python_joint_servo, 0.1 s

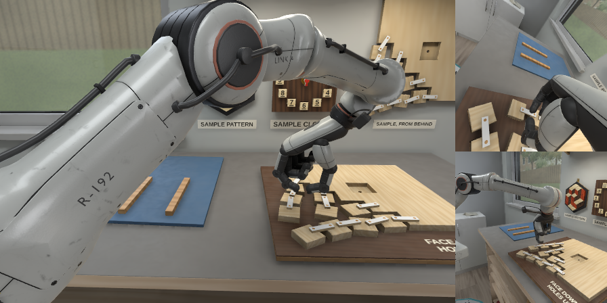R joints 68 46 57 -5 112 -153, 387 -542 73, -3 -4 -100, 70 71 -5, 3, tips 24 48 154, 25 83 156, 9 62 104, -14 57 93, -30 55 84. Torso joints 524. Base. Camera -145 -185 389, 90 -28 -32, -30 -95 -1
arm.servo_j([1.191, 0.800, 0.995, -0.094, 1.955, -2.678])
arm.gripper.move(0.003)
arm.move_thumb(0.024, 0.048, 0.154)
arm.move_index(0.025, 0.083, 0.156)
arm.move_middle(0.009, 0.062, 0.104)
arm.move_ring(-0.014, 0.057, 0.093)
arm.move_little(-0.030, 0.055, 0.084)
torso.move(0.524)
base.move(0.000, 0.000, 0.000)

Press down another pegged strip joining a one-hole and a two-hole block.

arm.servo_j([1.148, 0.958, 0.754, -0.217, 2.143, -2.809])
arm.move_thumb(0.024, 0.049, 0.154)
arm.move_index(0.026, 0.085, 0.157)
arm.move_middle(0.009, 0.062, 0.106)
